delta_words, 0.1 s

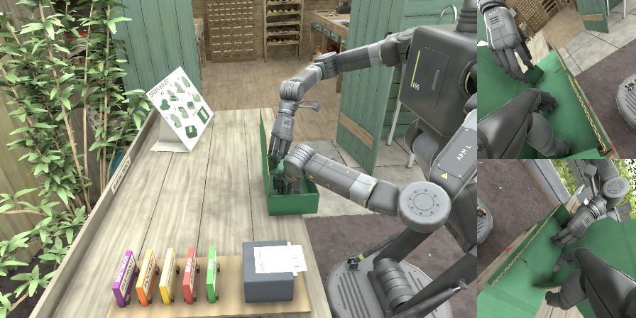R 118 573 1000, -31 94 15, -6 14 -99, 64, tips 14 17 125, 21 73 124, 2 119 122, -13 111 120, -28 102 103. L 139 641 820, -1 100 -3, 15 -3 -99, 71, tips 15 -4 124, 21 -89 126, 4 -91 125, -12 -90 122, -28 -92 108. Base. Camera 1519, -3 51 86, 100 5 0

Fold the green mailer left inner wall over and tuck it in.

R right 4 up 8 away 14 tipnear 6 cw 8 open 15t501486500i500515501m502490503r500497501l500502499 L right 3 down 18 near 3 tipnear 3 tipright 1 open 6t500499500i499491499m499497501r500500500l500500500 B500500500
